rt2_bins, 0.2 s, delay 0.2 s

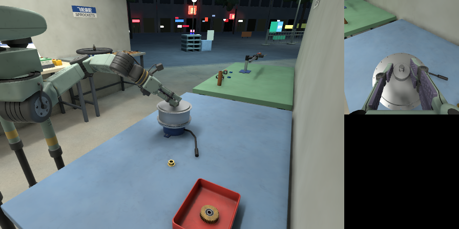R 659 286 957, 66 43 -61, 55 -84 0, 41. Base. Camera 851 -433 1234, -24 87 -43, 96 26 0

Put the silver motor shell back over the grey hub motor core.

0 129 128 127 127 128 128 136 128 128 128
